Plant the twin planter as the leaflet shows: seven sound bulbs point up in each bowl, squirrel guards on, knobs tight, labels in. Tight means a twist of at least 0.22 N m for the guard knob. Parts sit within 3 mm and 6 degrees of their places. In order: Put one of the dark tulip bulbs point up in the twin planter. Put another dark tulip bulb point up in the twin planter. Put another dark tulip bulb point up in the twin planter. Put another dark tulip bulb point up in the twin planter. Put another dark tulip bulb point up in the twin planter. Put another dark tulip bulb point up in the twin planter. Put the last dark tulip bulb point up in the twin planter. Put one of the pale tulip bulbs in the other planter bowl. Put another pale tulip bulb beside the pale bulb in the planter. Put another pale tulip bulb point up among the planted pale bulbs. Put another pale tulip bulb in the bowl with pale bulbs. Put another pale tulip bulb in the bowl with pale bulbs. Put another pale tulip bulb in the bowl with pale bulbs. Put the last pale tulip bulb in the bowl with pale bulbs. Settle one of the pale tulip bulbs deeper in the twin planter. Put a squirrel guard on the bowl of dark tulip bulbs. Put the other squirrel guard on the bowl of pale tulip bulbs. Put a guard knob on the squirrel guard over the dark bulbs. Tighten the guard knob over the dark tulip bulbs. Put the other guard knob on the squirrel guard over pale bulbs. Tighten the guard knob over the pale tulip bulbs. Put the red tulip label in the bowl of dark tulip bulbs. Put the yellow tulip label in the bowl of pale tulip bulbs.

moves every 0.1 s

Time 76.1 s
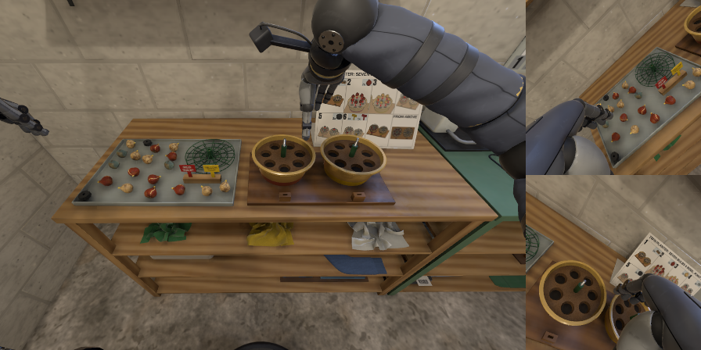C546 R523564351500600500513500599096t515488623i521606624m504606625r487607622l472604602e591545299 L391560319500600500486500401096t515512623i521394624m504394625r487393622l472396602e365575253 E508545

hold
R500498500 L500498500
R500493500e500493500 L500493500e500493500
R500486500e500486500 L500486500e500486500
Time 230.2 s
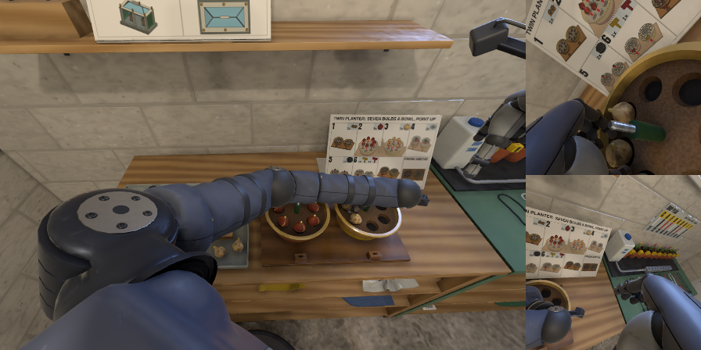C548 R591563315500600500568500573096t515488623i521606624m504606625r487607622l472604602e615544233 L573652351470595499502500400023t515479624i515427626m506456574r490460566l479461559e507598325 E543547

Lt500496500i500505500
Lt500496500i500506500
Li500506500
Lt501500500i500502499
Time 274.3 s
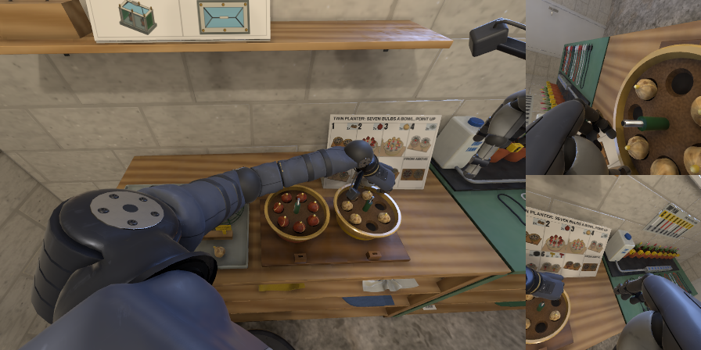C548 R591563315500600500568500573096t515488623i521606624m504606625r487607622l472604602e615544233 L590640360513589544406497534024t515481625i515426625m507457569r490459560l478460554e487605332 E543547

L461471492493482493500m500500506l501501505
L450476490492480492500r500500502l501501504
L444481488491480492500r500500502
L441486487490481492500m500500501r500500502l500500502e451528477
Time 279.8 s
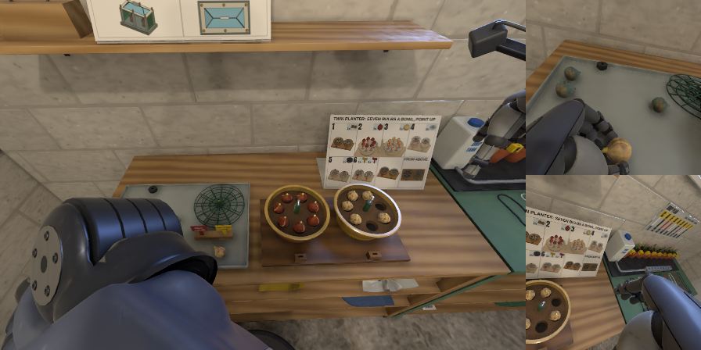C548 R591563315500600500568500573096t515488623i521606624m504606625r487607622l472604602e615544233 L396672319570568523531500405016t515474624i515431625m507457570r490459563l479460557e419615231 E543547

L500494500m500500497l500500498
L501485500500501501500i502511498m500500497r500500497l500500498
L504480501500505502500
L510482502501510504500m500500497r500499497l500499498
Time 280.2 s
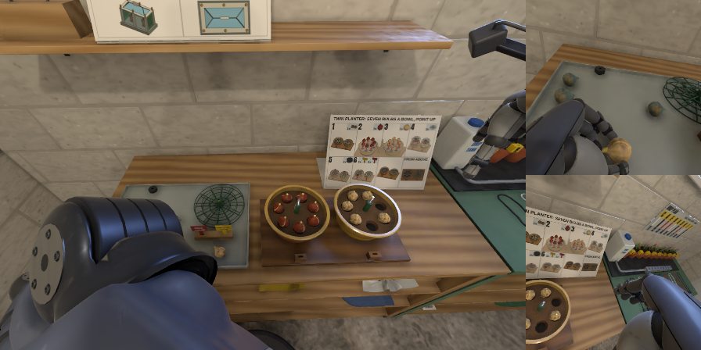C548 R591563315500600500568500573096t515488623i521606624m504606625r487607622l472604602e615544233 L396667319569569521528501404016t515474624i515431625m507457567r490459559l479460554e418613229 E543547

L520484506503516505500e494498502
L530482509506521506500e495500505
L539477512507524506500m500499498r500499498l500499498e494499506
L546474513507525506500
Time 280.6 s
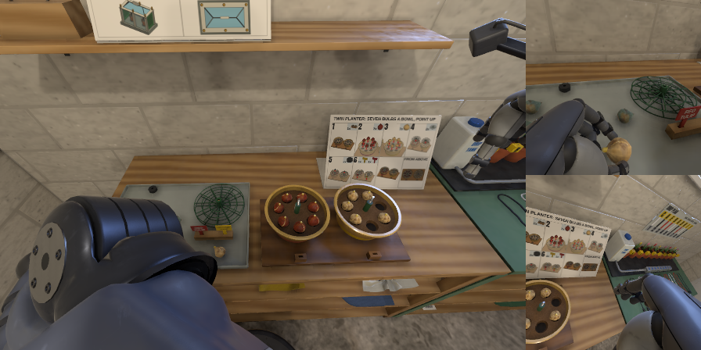C548 R591563315500600500568500573096t515488623i521606624m504606625r487607622l472604602e615544233 L408659322567574506499509400016t515474624i515431625m507456564r490458557l478459552e415612230 E543547

L551474514507526505500
L554474514508526505500
L556474514508526505500
L559475514507525504500e489504524
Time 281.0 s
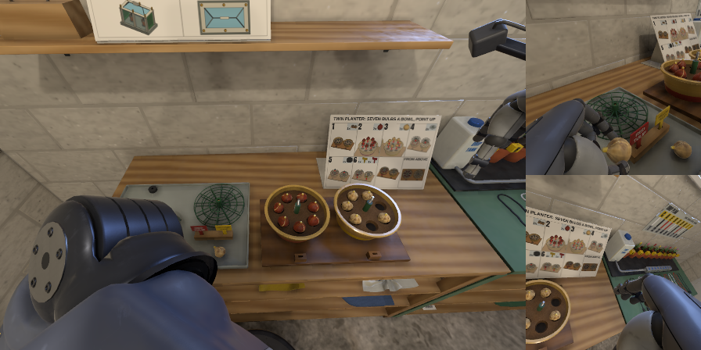C548 R591563315500600500568500573096t515488623i521606624m504606625r487607622l472604602e615544233 L431648327559580490460518410016t515474624i515431625m507456563r490458556l478458551e410611236 E543547

L560476514507524504500e490506530
L561477514508524505500e489506535
L561479512508523505500e489506541
L562480511508522505500e491506547
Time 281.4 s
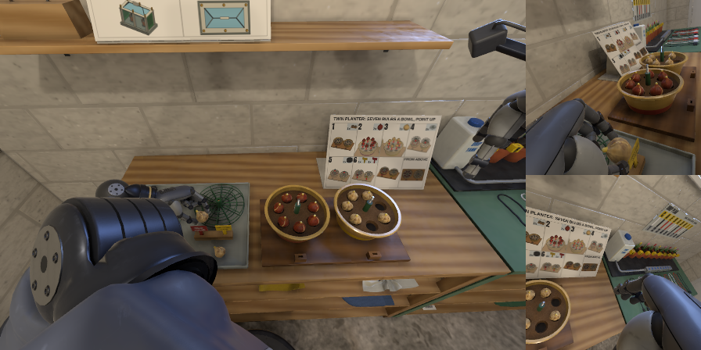C548 R591563315500600500568500573096t515488623i521606624m504606625r487607622l472604602e615544233 L457639332547586480430522432016t515474624i515431625m507456563r490458556l478458551e405613250 E543547

L562481510508521505500e494506553
L563483510509521505500
L564485508510520504500
L564486507510519504500
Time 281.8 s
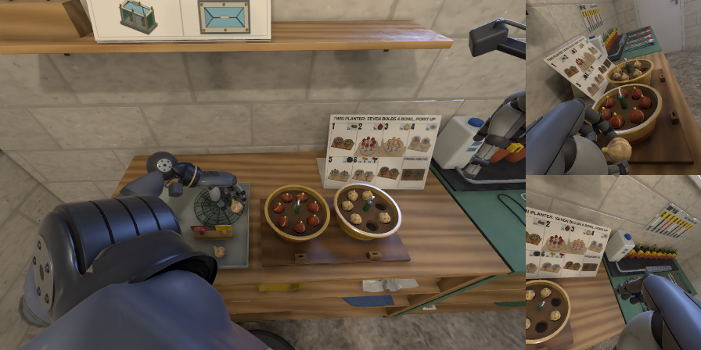C548 R591563314500600500568500573096t515488623i521606624m504606625r487607622l472604602e615544233 L483632336533592478411523461016t515474624i515431625m507456563r490458556l478458551e404615275 E543547

L564488506510518504500
L564490505511517504500
L563493503512517503500e533498561
L562495502512516503500e542502554
